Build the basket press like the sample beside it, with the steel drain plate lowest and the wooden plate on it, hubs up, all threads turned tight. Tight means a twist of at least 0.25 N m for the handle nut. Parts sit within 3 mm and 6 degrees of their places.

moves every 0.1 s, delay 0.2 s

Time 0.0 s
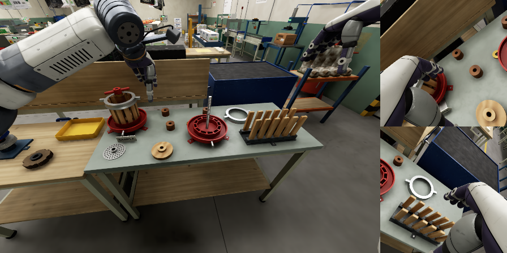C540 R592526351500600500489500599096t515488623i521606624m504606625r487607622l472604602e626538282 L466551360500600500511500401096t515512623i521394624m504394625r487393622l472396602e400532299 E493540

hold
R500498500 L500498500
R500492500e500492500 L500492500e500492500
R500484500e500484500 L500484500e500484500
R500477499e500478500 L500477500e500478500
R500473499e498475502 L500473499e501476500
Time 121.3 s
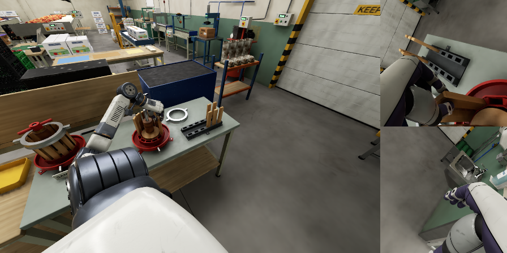C542 R651525219500600500577500564096t515488623i521606624m504606625r487607622l472604602e613538153 L457619395503597523400504496001t515466624i516444625m507455563r490457556l478459551e410604316 E550543

Le505504501
Le510509501
hold
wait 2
Lt503485495i503515494
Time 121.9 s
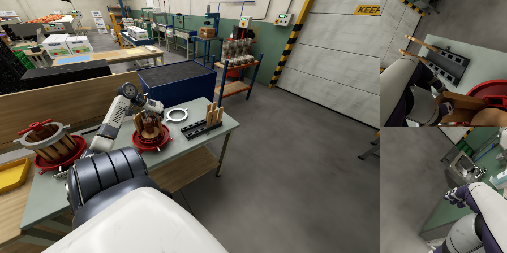C542 R651525219500600500577500564096t515488623i521606624m504606625r487607622l472604602e613538153 L457619395503597523400504496001t515466624i516444625m507455563r490457556l478458551e412606316 E550543

L500500500t501493498i501507498
L500499500t500501500i500499500
L500497500t500503500i499498500
L500485500t500504500i499496500
L501473501500499500500t500509500i499489499m500500502r500501502l500501501
L506469502500493500500t500507500m500501507r500502506l501502505
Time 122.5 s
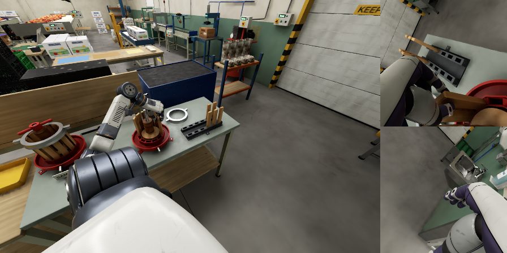C542 R651525219500600500577500564096t515488623i521606624m504606625r487607622l472604602e613538152 L457618395503597522400504496004t515468624i516442626m507455563r490457556l478458551e412606317 E550543

L511473503500486500500t500503500m500500505r500501505l500501503
L518479506500482500500i500498500m499500503r500501503l501501505
L523484508500481500500m499502504r500500502l501501504
L526489509500480500500m500502504r500500502l501501503
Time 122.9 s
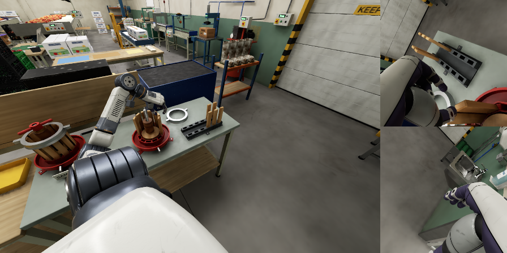C542 R651525219500600500577500564096t515488623i521606624m504606625r487607622l472604602e613538153 L460606396499597523402503483016t515475624i515432625m507456568r490459561l478460555e412603320 E550543

L527492508500480500500m500501504r500500502l500501502
L528494508500480500500r500500502
L528496509500480500500m500499502r500500502l500500501
L529498509500480500500r500500502
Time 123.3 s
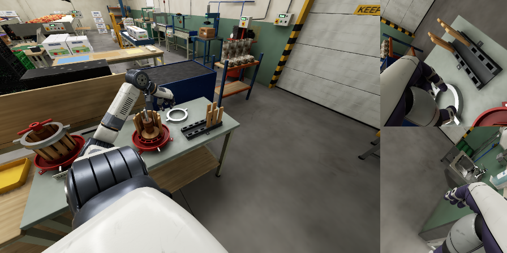C542 R651525219500600500577500564096t515488623i521606624m504606625r487607622l472604602e613538153 L470602400493597521410503456014t515474624i515432625m506458572r490459563l478461559e413600324 E550543

L528499509500480500500
L528499509500480500500m500499501r500501501
L529500509499480500500
L529501509499480500500
